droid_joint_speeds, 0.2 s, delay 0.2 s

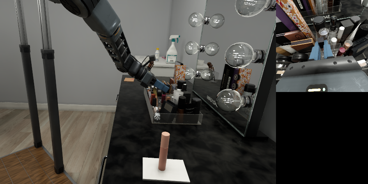R joints -15 77 -127 94 0 -63 -65, 709 532 97, 64 60 -49, 69 -72 2, 16. Torso joints 416. Camera 1122 -133 311, -63 72 -30, 74 67 5

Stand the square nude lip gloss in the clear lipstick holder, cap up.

[0.00, 0.03, 0.02, 0.03, 0.03, -0.01, -0.02, 0.89, -0.001]
